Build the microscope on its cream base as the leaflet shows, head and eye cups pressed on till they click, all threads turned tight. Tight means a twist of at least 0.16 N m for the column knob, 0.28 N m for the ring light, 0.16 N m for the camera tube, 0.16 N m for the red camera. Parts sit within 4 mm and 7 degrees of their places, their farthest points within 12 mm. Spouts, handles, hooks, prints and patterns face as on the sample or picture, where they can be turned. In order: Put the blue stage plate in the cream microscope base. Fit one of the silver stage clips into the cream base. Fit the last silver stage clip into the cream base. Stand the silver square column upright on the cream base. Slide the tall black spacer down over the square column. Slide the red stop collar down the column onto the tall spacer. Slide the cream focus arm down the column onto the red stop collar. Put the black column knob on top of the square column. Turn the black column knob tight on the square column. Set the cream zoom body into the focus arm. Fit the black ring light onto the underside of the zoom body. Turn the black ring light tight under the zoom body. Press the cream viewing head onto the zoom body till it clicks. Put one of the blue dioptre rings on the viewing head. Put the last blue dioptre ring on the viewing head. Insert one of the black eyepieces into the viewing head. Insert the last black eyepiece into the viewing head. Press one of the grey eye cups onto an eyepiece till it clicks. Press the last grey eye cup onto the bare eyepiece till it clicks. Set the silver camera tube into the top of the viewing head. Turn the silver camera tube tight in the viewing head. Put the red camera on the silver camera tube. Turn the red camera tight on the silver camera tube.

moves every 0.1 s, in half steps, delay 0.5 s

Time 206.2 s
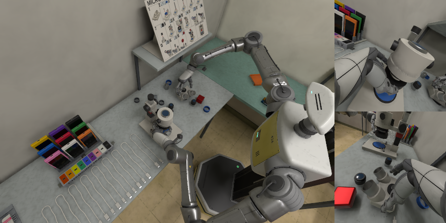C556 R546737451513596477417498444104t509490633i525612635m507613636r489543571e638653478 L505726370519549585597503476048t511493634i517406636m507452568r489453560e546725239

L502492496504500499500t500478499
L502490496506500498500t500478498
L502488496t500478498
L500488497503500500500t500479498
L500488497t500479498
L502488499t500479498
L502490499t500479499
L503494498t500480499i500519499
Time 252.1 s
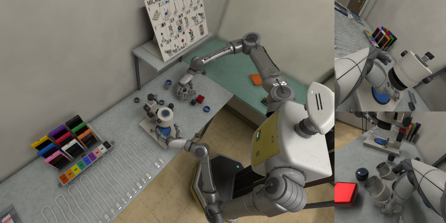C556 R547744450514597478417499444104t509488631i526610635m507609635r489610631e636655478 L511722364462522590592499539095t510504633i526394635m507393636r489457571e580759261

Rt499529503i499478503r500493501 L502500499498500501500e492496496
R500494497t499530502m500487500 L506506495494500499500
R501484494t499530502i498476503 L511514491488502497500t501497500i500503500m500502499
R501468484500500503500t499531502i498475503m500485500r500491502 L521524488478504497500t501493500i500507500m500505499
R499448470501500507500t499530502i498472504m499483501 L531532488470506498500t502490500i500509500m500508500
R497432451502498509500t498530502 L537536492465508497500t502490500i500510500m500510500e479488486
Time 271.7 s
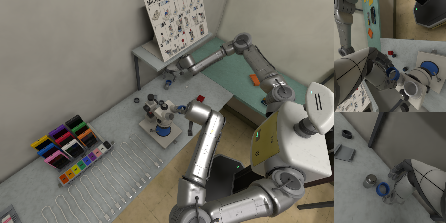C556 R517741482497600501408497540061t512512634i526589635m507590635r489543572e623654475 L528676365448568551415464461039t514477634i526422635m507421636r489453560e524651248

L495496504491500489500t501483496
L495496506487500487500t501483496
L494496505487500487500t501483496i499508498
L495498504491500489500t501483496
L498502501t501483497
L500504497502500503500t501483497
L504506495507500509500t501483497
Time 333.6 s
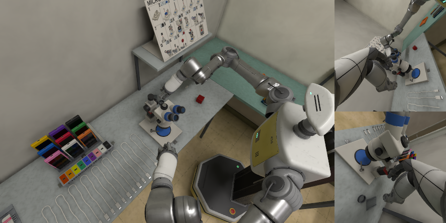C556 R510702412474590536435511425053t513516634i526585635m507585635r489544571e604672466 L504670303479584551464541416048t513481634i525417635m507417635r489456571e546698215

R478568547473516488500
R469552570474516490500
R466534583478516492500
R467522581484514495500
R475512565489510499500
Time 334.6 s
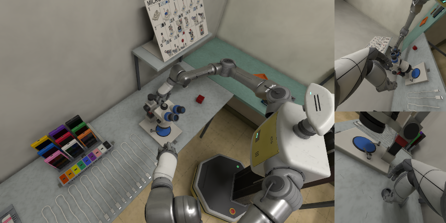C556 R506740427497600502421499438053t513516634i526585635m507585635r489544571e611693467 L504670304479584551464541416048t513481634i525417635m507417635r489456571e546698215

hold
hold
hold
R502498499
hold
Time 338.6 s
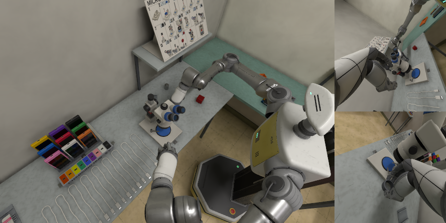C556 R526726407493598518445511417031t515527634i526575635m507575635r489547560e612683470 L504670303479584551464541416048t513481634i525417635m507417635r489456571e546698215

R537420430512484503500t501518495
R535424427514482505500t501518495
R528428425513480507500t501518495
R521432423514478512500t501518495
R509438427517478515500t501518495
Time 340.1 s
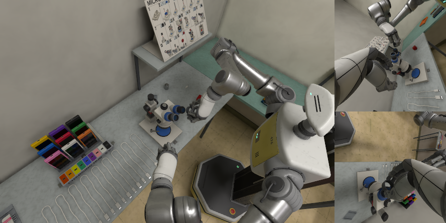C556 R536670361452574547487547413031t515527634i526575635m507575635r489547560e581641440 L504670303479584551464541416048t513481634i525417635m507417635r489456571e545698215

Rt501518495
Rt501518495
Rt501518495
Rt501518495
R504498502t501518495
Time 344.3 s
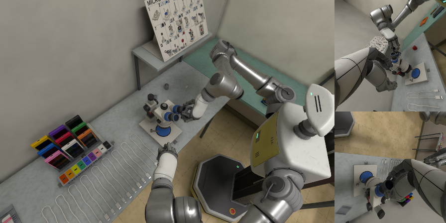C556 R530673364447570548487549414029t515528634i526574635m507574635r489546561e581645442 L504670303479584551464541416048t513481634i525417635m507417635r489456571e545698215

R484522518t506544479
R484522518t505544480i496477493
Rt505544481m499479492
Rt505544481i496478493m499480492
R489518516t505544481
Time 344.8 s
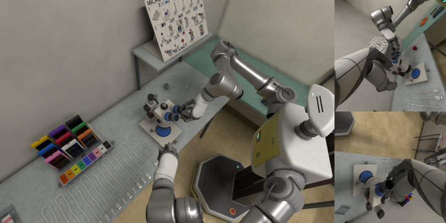C556 R530674364445569547487549414029t515528634i526574635m507573634r489546560e581647443 L505669303478583551464541417048t513481634i525417635m507417635r489456571e545698215

R493514513t505544481
R496510508t505544481
R501504504t502524493i498489497m499489497
R504498502t500499500i500499500m500499500
R507494499i500501500m501500500
R508492497m500500499
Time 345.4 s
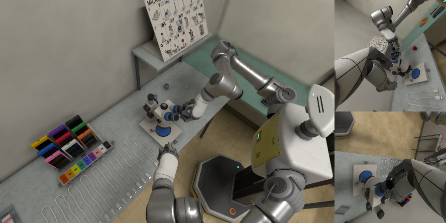C556 R529674364445569547488549414029t515528634i526573635m507573634r489546560e581647443 L505669303479583551464541417048t513481634i525417635m507417635r489456571e545698215

R508492497t500501500i500501500m500501500
hold
Rt500506499i499498500m500498500r500497511
Rt501514497i499494499m500494498r500498508
Rt502521495i499490498m500490497r500500503
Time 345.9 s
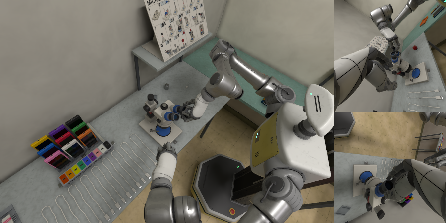C556 R530673364446570547488549414033t514525634i526575635m507574635r489546560e581645442 L504670304479584551464541416048t513481634i525417635m507417635r489456571e545698215

Rt501519495r500500497
Rt501517496r500500497
Rt500513497i499493498m499494498r500501497
R504500502t500511498i499494499m499495499r500501497
R502502503t500509498i499496499m500496499r500501497
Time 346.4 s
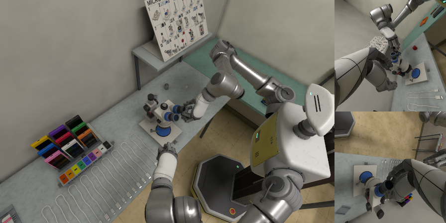C556 R530673363446570547488549414032t515527634i526576635m507575635r489544568e581645442 L504670303479584551464541416048t513481634i525417635m507417635r489456571e545698215

R498504504501502502500t500507498m500497499
R498504504504502502500t500506499i499497499r500501498
R500502503t500505499r500501500
Rt500503500i500498500m500499500
R502500503t500501500i501500500m500500501r500499501
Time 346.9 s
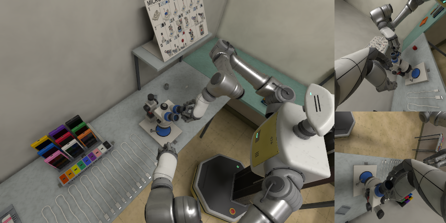C556 R530673363446570547488549414032t515527634i526575635m506574635r489545563e581645442 L504670303479584551464541416048t513481634i525417635m507417635r489456571e545698215

Rt500501500i500501500m500501500
Rt500499500i500501500m500501500
Ri500501500m500501500
Rt500499500i500502500m500502500
R506496498t499495500i500505500m500505500
R511490494t499493500i500506500m500507500r500499504
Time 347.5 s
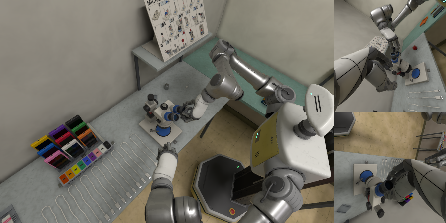C556 R530673364446568549487551415034t514526634i526576635m507575635r489545562e580645441 L504670303479584551464541416048t513481634i525417635m507417635r489456571e545698215

R522484493499502498500t500497500i500502500m500503500r500499506
R535484493495504494500t500497500i500502500m500503500r500499506
R544490504490508487500r500499505
R548504523487512480500r500499504
R546520546484518477500
R535534564481520479500r500500501
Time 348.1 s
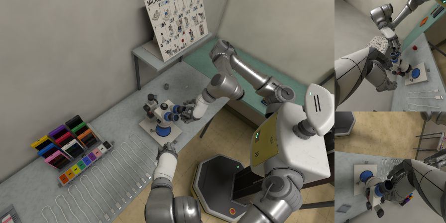C556 R531672363446569549486551415046t514520634i526582635m507582635r489544564e580644441 L504670303479584551464541416048t513481634i525417635m507417635r489456571e545698215

R516540579481522482500
R500546588485522487500
R487546591487520493500
R477546591489518499500
R469546590491518502500
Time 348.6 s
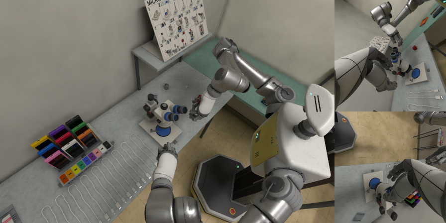C556 R542674369463581546484543411049t513518634i526583635m507583635r489543571e585644446 L504670303479584551464541417048t513481634i525417635m507417635r489456571e545698215

R463546589494516505500
R462546588496516508500
R462546588496518511500e547536527
R465550585494518512500e547534524
R472554585493520513500
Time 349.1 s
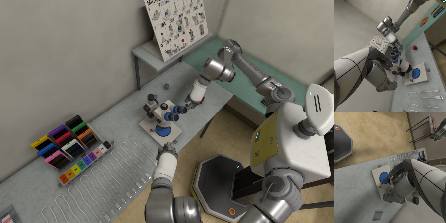C556 R540687392477589539470532410049t513518634i526583635m507583635r489543571e601657463 L504670303479584551464541417048t513481634i525417635m507417635r489456571e546698215

R482558585491522515500
R491562586491526517500
R495564585491526517500
R495562585491524517500
R490558584492522516500
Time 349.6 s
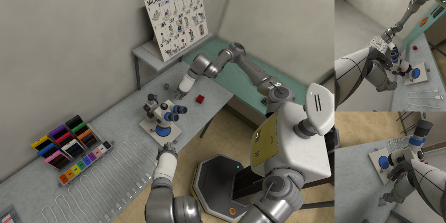C556 R529701415477590538454524415049t513518634i526583635m507583635r489543571e615667472 L504670303479584551464541417048t513481634i525417635m507417635r489456571e546698215

R481556586495522516500
R474554584498520517500
R472548578499518516500
R476538564501514512500
R483526544502510509500
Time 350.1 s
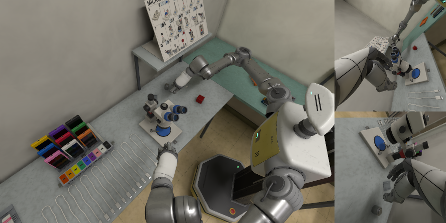C556 R526718439473590535433509426049t513518634i526583635m507583635r489543571e632679478 L504670304479584551464541416048t513481634i525417635m507417635r489456571e546698215

R490514523501506504500
R496504508
hold
hold
hold
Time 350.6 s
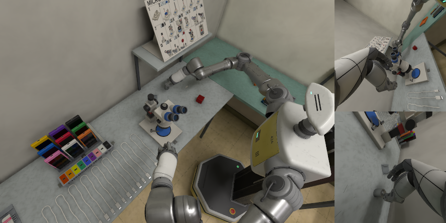C556 R520731460469587538422499438049t513518634i526583635m507583635r489543571e639688478 L504670304479584551464541416048t513481634i525417635m507417635r489456571e546698215

hold
hold
R500496497
hold
R500498497
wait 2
R500506503500500503500
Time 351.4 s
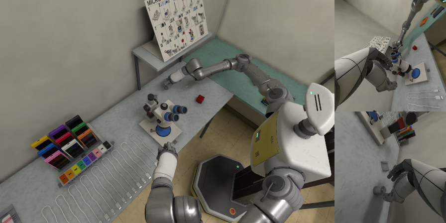C556 R519732462468587539420498439049t513518634i526583635m507583635r489543571e639690478 L504670304479584551464541416048t513481634i525417635m507417635r489456571e546698215

R496514508
R491526512
R488534517
R486538518
R488538517t500502500i500499500m500499500
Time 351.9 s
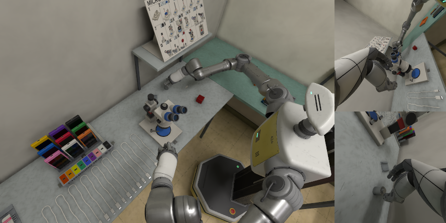C556 R518732461468587539420498439049t513518634i526583635m507583635r489543571e639690477 L504670304479584551464541416048t513481634i525417635m507417635r489456571e546698215

R488532514t501505500i500495500m500495500
R491524512t501509500i500492500m500492500
R495516506t502510500i500490500m500490500
R500508503t502511500i500489500m500489500
R501502502t500500499i499501500m500501500
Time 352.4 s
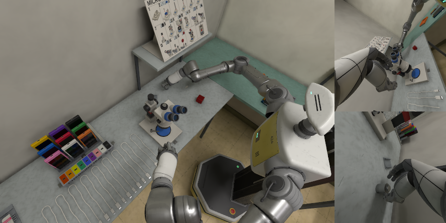C556 R515740465468587538421497439049t513518634i526583635m507583635r489543571e637694476 L504670304479584551464541416048t513481634i525417635m507417635r489456571e546698215

Rt500505498i499500499m500500499r500501499
Rt501513496i499497498m500496497r500500497
Rt501517495i499493498m500493497r500500497
Rt501515496i499493498r500500497
Rt501516496i499491498m500491497r500500497
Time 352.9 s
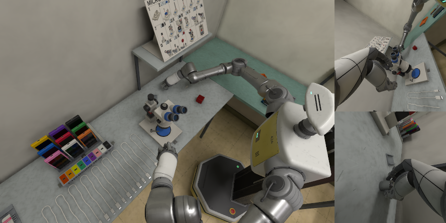C556 R513746467467586538421497439029t515528635i526572636m507573636r489543571e635698475 L504670304479584551464541416048t513481634i525417635m507417635r489456571e546698215

Rt501515496r500500497
R502492499t501516496r500500497
R503482498t501516496r500501497
R504464492t501516496m499492498r500501497
R505450484501496502500t501516496
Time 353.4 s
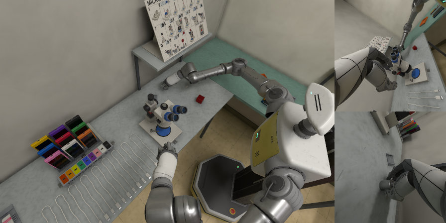C556 R513746468467586539420497439028t515530633i525574635m507574634r489544567e635698475 L504670304479584551464541416048t513481634i525417635m507417635r489456571e546698215

R507440464501488504500t500516496r500501498
R509436443501482504500t500516495
R509434427502476503500t500516495r500501499
R508436415502472503500t500516495r499502499
R504438414501470502500t500516496
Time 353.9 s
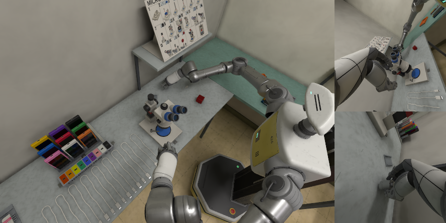C556 R513743467467586539420497439027t515530633i526573635m507573634r489544563e635696475 L504670304479584551464541416048t513481634i525417635m507417635r489456571e546698215

R500438412501468502500t500516496i499491498
R495434415500468500500t500516496
R493430419499468498500t500516496
R489422425500468497500t500516495
R489418430500468497500t500516495
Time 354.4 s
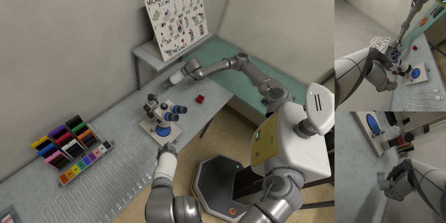C556 R514725449457584533435496424027t515530633i526573635m506573635r489547560e635688477 L504670304479584551464541416048t513481634i525417635m507417635r489456571e546698215

R490412435500472497500t500516495
R492410438500474497500t500516496
R496412437502474499500t500516496
R498414436500474500500t500516496
R500418432500474500500t500516495e448458472
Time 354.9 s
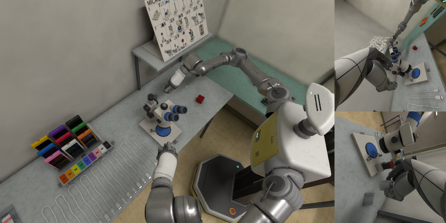C556 R511707427450584520459498409027t515530633i526573635m506573635r488547560e625679476 L504670304479584550464541416048t513481634i525417635m507417635r489456571e546698215

R502424428500472500500t500516495
R500434422501468502500t499516495
R498446416500466500500t499516496
R494462414502464499500t499516496
R490476419502464499500t499516496
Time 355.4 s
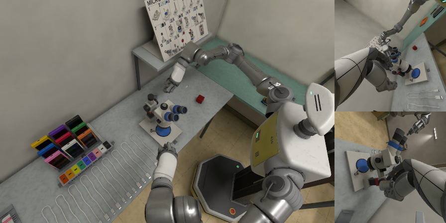C556 R509686411448585509481499402027t515530634i526573635m506573635r488547560e611668471 L504670303479584551464541416048t513481634i525417635m507417635r489456571e546698215

R491492433502470499500t499516495
R493506452500478497500t499516495
R498512474502488499500t499516495
R500510490500494500500t499516496
R503504498t499516496
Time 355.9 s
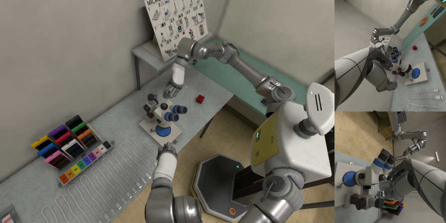C556 R508670386448585493515500401027t515529634i526573635m506573635r488547560e595660460 L504670303479584551464541416048t513481634i525417635m507417635r489456571e546698214

Rt499516496
Rt499516496
Rt499516495
Rt499516495
Rt499516495
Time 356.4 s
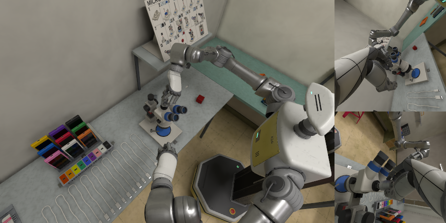C556 R506671376451586486529501404027t515530633i526573635m506573635r488547560e586660452 L504670303479584551464541416048t513481634i525417635m507417635r489456571e546698214

R505498504t499516496
R506500505t499516496
Rt499516496
Rt498516496
Rt498516495
Rt498516495m501492497
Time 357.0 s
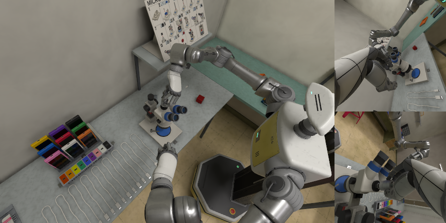C556 R506672376451586486529501404027t515530633i526573635m506573635r488547560e586661452 L504670303479584551464541416048t513481634i525417635m507417635r489456571e546698214

Rt498516495
Rt498516496m500492497
Rt498516496
Rt498516495
Rt498517495
Rt498517495
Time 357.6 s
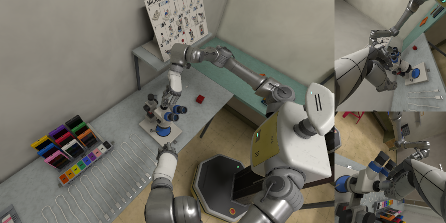C556 R506672376451586486529501404027t515529633i526573635m507573635r488547560e586661452 L504670303479584551464541416048t513481634i525417635m507417635r489456571e546698214

Rt498516495
Rt498516495
R502500503t498516495
R502504503t498516496
R501508502499500498500t498516496
R503510500t498516496
R504510502t498517495
R504508502t498517495
R504506502t498516495
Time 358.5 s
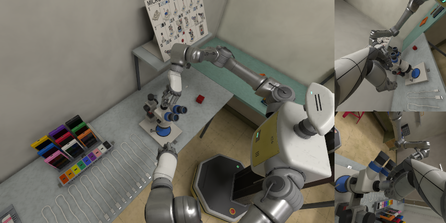C556 R506672376451586486529501404027t515529633i526573635m507573635r488547560e586661452 L504670303479584551464541416048t513481634i525417635m507417635r489456571e546698214

R504504502t498516495
R503502500t498516495
R503500500t498516496
Rt498516496
Rt498516496
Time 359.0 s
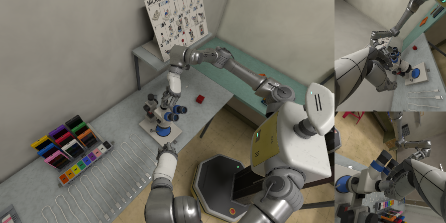C556 R506675377451586485529500404027t515529633i526573635m507573635r488547560e587663452 L504670303479584551464541416048t513481634i525417635m507417635r489456571e546698214

Rt498517495
Rt498517495
Rt498516495
Rt498516496
Rt499508498i499496499m500496499
Rt500500501i500499500m500499500
R502498503t500499500i500501500m500501500
hold
R502494503t500500499i500501500m500501500e499490498
R503484500t500499500i500501500m500501500
R504472499t499495500i500505500m500505500
R504458499502500499500t499494500i500507500m500506500r500498505
R504458499504498492500t499495500i500505500r501497507
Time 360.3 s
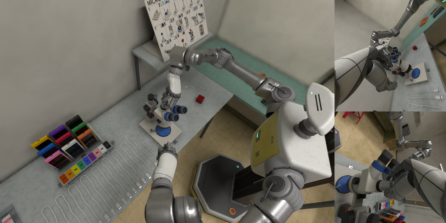C556 R506676377451586485529500404030t515527634i526573635m507574635r488547560e587663452 L504670303479584551464541416048t513481634i525417635m507417635r489456571e546698214

R503468498505498484500r501497507
R499482498507498477500r500499506
R496492498509498470500
R496498498513498467500i499500500r500500503
R498500497514496466500
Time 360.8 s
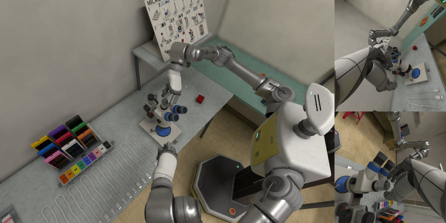C556 R506669377452587486529501404041t514523633i526580635m507580635r489546563e586659451 L504670303479584551464541416048t513481634i525417635m507417635r489456571e546698215

R499500498513496467500
R497502500511496471500
R497510502510498477500
R500520503506498485500
R501526502t500499500
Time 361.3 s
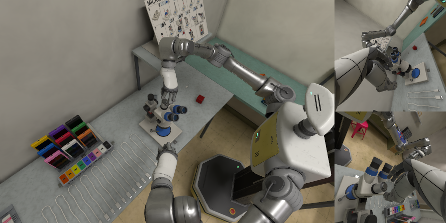C556 R506667376476597493532501405044t514521634i526581635m507581635r489544571e578651441 L504670303479584551464541416048t513481634i525417635m507417635r489456571e546698215

R504528502502500499500
R504526502t500502500i500498500m500497500
R504518502t501506500i500494500m500493500
R504508499t501509500i500491500m500490500
Rt502510500i500490500m500489500
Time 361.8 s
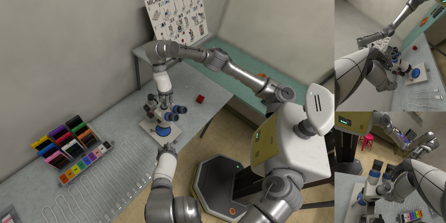C556 R505670376498600500535500406044t514521634i525581635m507581635r489544571e571647427 L504670303479584551464541416048t513481634i525417635m507417635r489456571e546698215

R504500502t501509501i500491500m500495500
Rt500499500i500501500m500499500
Rt500506498i500498499m500496498r500500499
Rt501515495i499494498m499492496r500500497
Rt502520494i499490498m499490496
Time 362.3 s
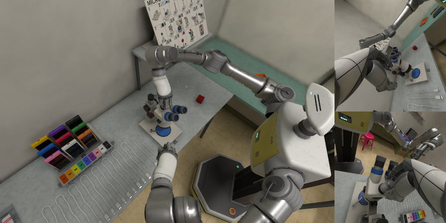C556 R505675376498600500535501406031t515527634i525574635m507573635r489544571e571650428 L504670303479584551464541416048t513481634i525417635m507417635r489456571e546698215

R504498502498516501500t501519494r500500497e507496512
R504498502498544501500t501520494i498490497m500489496r500500497
R504498502497572502500t501520494r500500497
R504498502498592504500t501520495r500500497
R504498502496602505500t501520494r500501497e563484578
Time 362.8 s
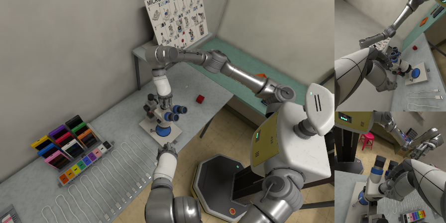C556 R505675376498600500535501406027t515529634i526572635m507571635r489544569e571650428 L504670303479584551464541416048t513481634i525417635m507417635r489456571e546698215

R504498502495606504500t501520494r500501497
R504500502495608504500t501520494r500501497
R503500500496608505500t501520494
R504498499496606505500t501520494r500501498
R504500499496606505500t501520494
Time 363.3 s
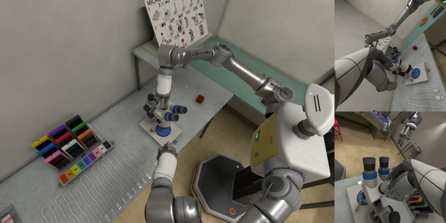C556 R505676376497600501478501403026t515529634i525572635m507571635r489544565e579650442 L504670303479584551464541416048t513481634i525417635m507417635r489456571e545698215

R503500500496608505500t501520494r500502499
R503498500496608505500t501520495
R502498499498606504500t501520495e453466427
R502498499500606503500t501520494
R502500499500608503500t501520494m500490497e456448398
